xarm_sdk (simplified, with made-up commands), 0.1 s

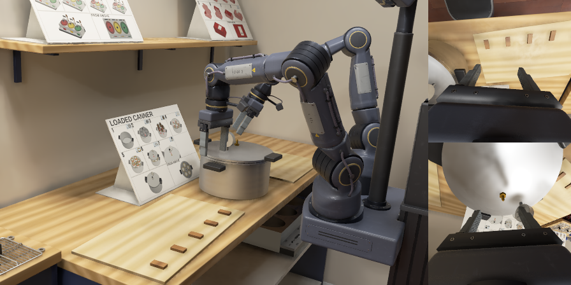R 488 -34 228, 38 27 -88, -58 82 0, 84. L 413 282 229, 0 1 -100, 15 99 1, 84. Base. Camera -241 1505 613, 46 -85 -25, -87 -49 7
right.set_servo_cartesian([488.3, -33.7, 227.8, 179.9, 27.9, -144.7])
right.set_gripper_position(649)
left.set_servo_cartesian([413.3, 281.9, 229.4, 179.5, 0.1, 171.4])
left.set_gripper_position(647)
base.move(0.0, 0.0, 0.0)

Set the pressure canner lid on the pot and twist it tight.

right.set_servo_cartesian([498.7, -50.0, 229.4, 179.9, 24.6, -156.2])
left.set_servo_cartesian([400.4, 230.2, 226.7, 180.0, -0.3, 172.4])
base.move(0.0, -0.1, 0.0)
